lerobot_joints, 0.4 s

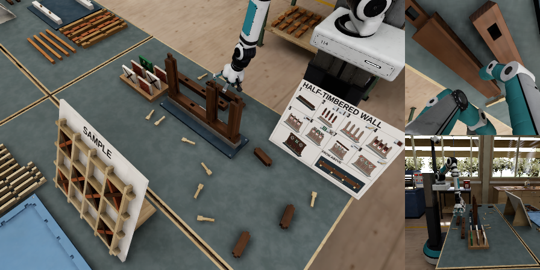R joints 48 52 120 63 -13 -21, 328 -367 78, 0 -30 -95, 0 -95 30, 82, tips 0 28 99, 27 -9 147, 35 48 147, -35 48 147, -35 -11 146. Torso joints 863. Base. Camera 1118 219 1007, -43 -41 -81, -68 73 -1
{"j1.pos": 47.5, "j2.pos": 52.5, "j3.pos": 120.1, "j4.pos": 63.1, "j5.pos": -13.0, "j6.pos": -21.2, "grip.pos": 52, "thumb_x.pos": 0.0, "thumb_y.pos": 28.4, "thumb_z.pos": 99.5, "index_x.pos": 27.0, "index_y.pos": -8.9, "index_z.pos": 146.5, "middle_x.pos": 35.2, "middle_y.pos": 48.1, "middle_z.pos": 146.6, "ring_x.pos": -35.4, "ring_y.pos": 48.1, "ring_z.pos": 147.0, "little_x.pos": -34.9, "little_y.pos": -11.4, "little_z.pos": 146.4, "t1.pos": 863.1, "forward.pos": 0.0, "left.pos": 0.0, "turn_left.pos": 0.0}

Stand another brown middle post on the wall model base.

{"j1.pos": 46.9, "j2.pos": 57.9, "j3.pos": 117.6, "j4.pos": 54.7, "j5.pos": -15.5, "j6.pos": -12.5, "grip.pos": 52, "thumb_x.pos": 0.0, "thumb_y.pos": 28.3, "thumb_z.pos": 99.5, "index_x.pos": 27.5, "index_y.pos": -8.8, "index_z.pos": 146.1, "middle_x.pos": 34.8, "middle_y.pos": 48.4, "middle_z.pos": 146.6, "ring_x.pos": -35.3, "ring_y.pos": 47.7, "ring_z.pos": 147.0, "little_x.pos": -34.9, "little_y.pos": -11.2, "little_z.pos": 146.5, "t1.pos": 863.1, "forward.pos": 0.0, "left.pos": 0.1, "turn_left.pos": 0.0}
